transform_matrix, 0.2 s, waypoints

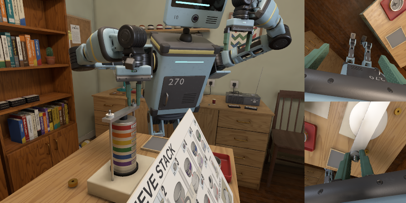R 464 -374 264, -1 1 -100, -7 -100 -1, 19. L 340 136 456, 0 0 -100, 0 -100 0, 110. Base. Camera 1064 -497 421, -92 29 -25, 30 95 2
right matrix: 0.998 -0.067 -0.010 0.464 -0.067 -0.998 0.011 -0.374 -0.011 -0.010 -1.000 0.264; gripper: 0.019
left matrix: 1.000 0.000 0.000 0.340 0.000 -1.000 0.000 0.136 0.000 0.000 -1.000 0.456; gripper: 0.110
base: 0.000 0.000 0.000

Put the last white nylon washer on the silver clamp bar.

right matrix: 0.998 -0.067 -0.011 0.464 -0.067 -0.998 0.012 -0.374 -0.012 -0.011 -1.000 0.264; gripper: 0.010
left matrix: 1.000 0.000 -0.001 0.339 0.000 -1.000 0.000 0.136 -0.001 0.000 -1.000 0.456
